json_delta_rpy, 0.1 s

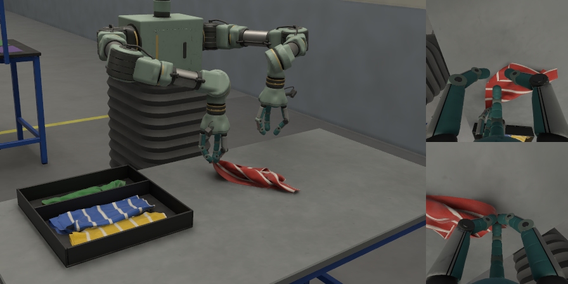R 504 -100 67, 0 -1 -100, -99 -17 0, 3, tips 0 -9 146, 8 5 146, -9 5 146. L 531 108 134, -6 0 -100, 87 49 -5, 31, tips 0 24 147, 20 -11 147, -21 -12 147. Base. Camera 1666 -1007 655, -74 58 -34, 60 80 4

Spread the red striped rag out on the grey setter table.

{"right": {"grip": 0.21}, "base": {"forward": -0.3, "left": -0.4, "turn_left": 0.0}}
